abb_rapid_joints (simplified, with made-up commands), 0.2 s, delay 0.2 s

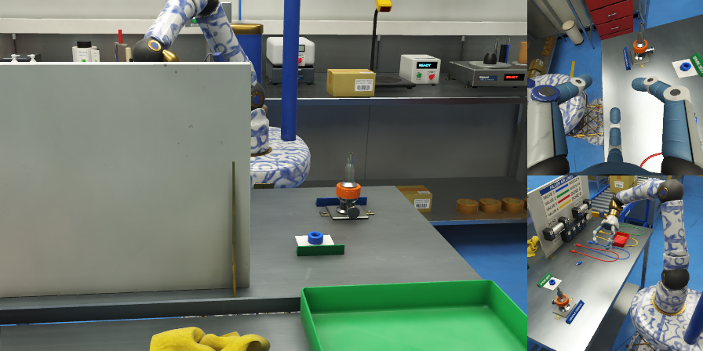R joints 61 24 33 99 33 93 7, 421 -54 1087, -4 82 -57, 73 -36 -58, 62, tips 0 -45 146, 31 18 145, -31 18 145. Torso joints 496. Base. Camera 1826 -144 1400, -94 11 -32, 11 99 1
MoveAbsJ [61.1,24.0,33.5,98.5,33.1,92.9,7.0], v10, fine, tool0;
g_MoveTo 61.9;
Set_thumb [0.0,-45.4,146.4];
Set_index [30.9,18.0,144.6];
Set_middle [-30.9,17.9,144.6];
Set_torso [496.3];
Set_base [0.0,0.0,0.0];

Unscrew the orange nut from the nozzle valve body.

MoveAbsJ [46.7,24.3,34.6,90.3,22.4,92.2,21.9], v300, fine, tool0;
g_MoveTo 82.1;
Set_thumb [0.0,-49.5,147.0];
Set_index [42.2,24.6,146.3];
Set_middle [-42.2,24.6,146.3];
Set_base [0.0,-0.1,0.0];
